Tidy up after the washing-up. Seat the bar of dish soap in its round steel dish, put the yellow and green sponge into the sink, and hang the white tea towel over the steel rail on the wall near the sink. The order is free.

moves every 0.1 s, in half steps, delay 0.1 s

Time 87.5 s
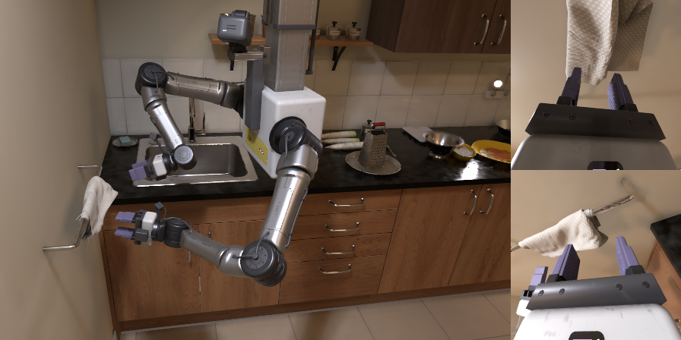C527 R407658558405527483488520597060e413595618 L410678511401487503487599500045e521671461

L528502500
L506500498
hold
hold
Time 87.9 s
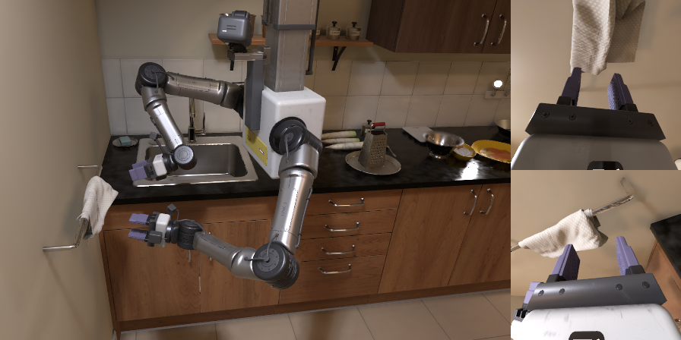C527 R407658558405527483488520597060e413595618 L415679511401486503486599500045e524670459

hold
hold
hold
hold
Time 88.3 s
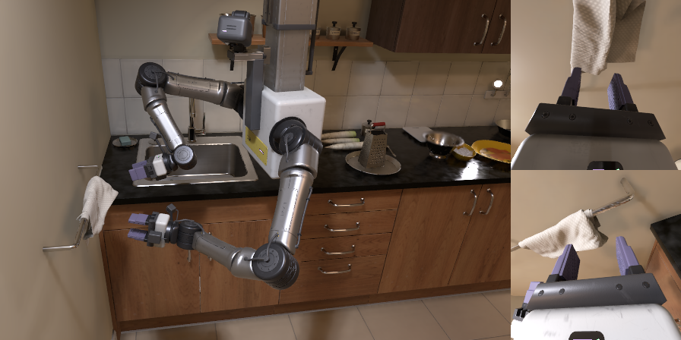C527 R407658558405527483488520597060e413595618 L415678511401486503486599500045e524670460

hold
hold
hold
hold
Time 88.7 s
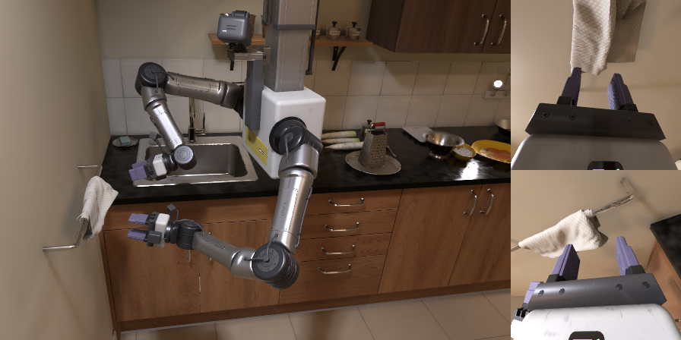C527 R407658558405527483488520597060e413595618 L415678511401486503486599500045e524670460

hold
hold
hold
hold
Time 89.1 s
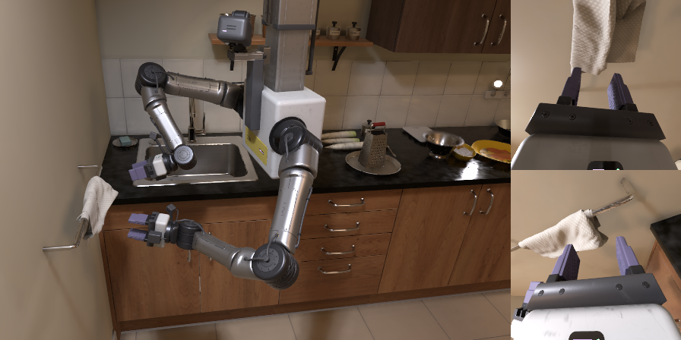C527 R407658558405527483488520597060e413595618 L415678511401486503486599500045e524670460

done
